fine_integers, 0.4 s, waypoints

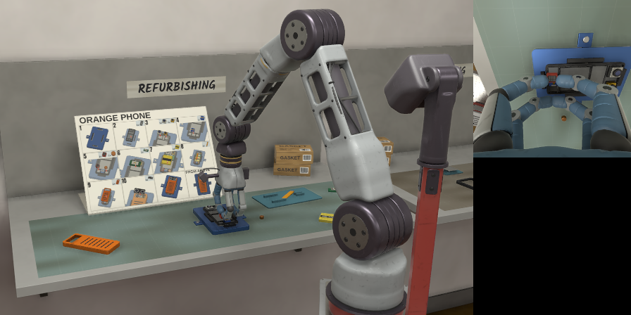R 668 -323 38, 3 -3 -100, 51 -86 4, 10, tips 18 -12 131, 18 14 131, -18 6 131, -18 -6 131. Base. Camera 436 1169 661, 14 -95 -29, -99 -14 1
66846,-32336,3809,29956,8179,254,1001,1845,-1227,13104,1842,1374,13073,-1842,573,13075,-1842,-559,13078,0,0,0

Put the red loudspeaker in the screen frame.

67271,-32405,2538,30253,8201,15,0,1845,-685,12802,1842,478,12578,-1842,-319,12563,-1842,332,12566,-11,-11,0
